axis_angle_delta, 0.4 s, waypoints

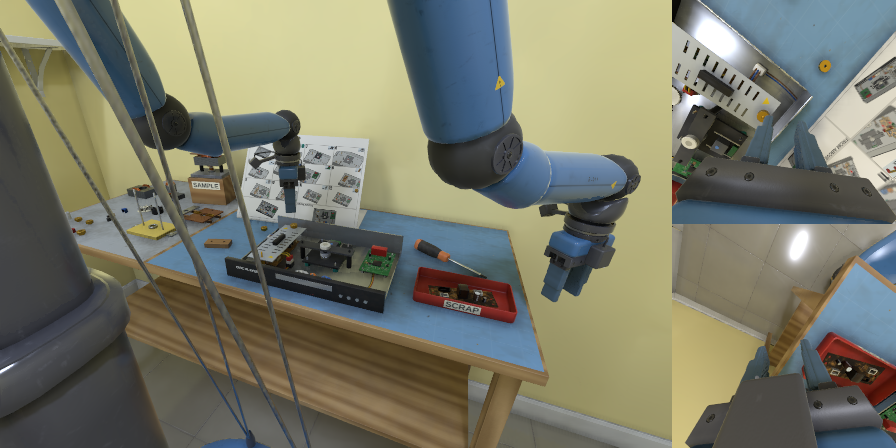R 405 -547 72, 0 0 -100, -62 78 0, 46. L 530 103 104, 0 0 -100, 88 47 0, 32. Base. Camera -198 -301 436, 85 31 -43, 35 -94 1

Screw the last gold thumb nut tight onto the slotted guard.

right position: 0.0 0.0 0.0; rotation: 0.80 -0.51 0.32 0.2
left position: 3.2 8.6 -1.0; rotation: 0.00 0.01 1.00 33.9
base: 0.0 0.0 0.0
